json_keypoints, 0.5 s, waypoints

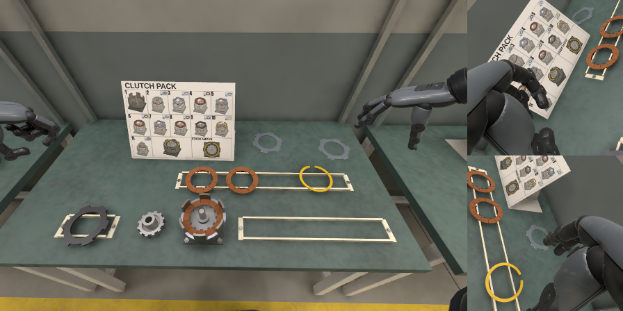R 468 -395 310, -1 0 -100, 76 65 0, 96, tips 17 -13 122, 29 106 123, 6 105 125, -18 106 121. L 469 399 313, 0 0 -100, -76 65 0, 12, tips 17 -26 108, 26 -66 109, 6 -44 74, -13 -41 67. Base. Camera 129 -6 633, 67 -5 -74, -7 -100 0
{"right": {"points": [469.2, -395.3, 430.3, 424.6, -433.1, 310.5, 512.3, -357.3, 310.1], "thumb": [16.9, -12.7, 121.9], "index": [29.1, 106.0, 123.5], "middle": [5.6, 104.7, 124.7], "ring": [-17.9, 106.1, 121.2]}, "left": {"points": [468.8, 398.6, 432.9, 456.9, 409.5, 312.9, 481.7, 388.5, 312.9], "thumb": [17.1, -26.2, 107.6], "index": [25.7, -66.5, 108.7], "middle": [5.6, -44.0, 74.5], "ring": [-13.1, -40.6, 66.8]}, "base": [0.0, 0.0, 0.000]}

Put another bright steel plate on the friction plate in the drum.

{"right": {"points": [469.7, -396.0, 430.4, 434.1, -425.1, 310.5, 503.8, -366.1, 310.3], "middle": [5.6, 44.1, 75.5], "ring": [-13.3, 40.2, 67.3]}, "left": {"points": [469.4, 398.8, 432.4, 457.5, 409.6, 312.4, 482.3, 388.6, 312.5], "thumb": [17.0, -26.2, 107.6], "index": [25.6, -65.9, 109.8], "middle": [5.6, -43.7, 74.1], "ring": [-13.3, -40.7, 66.1]}}
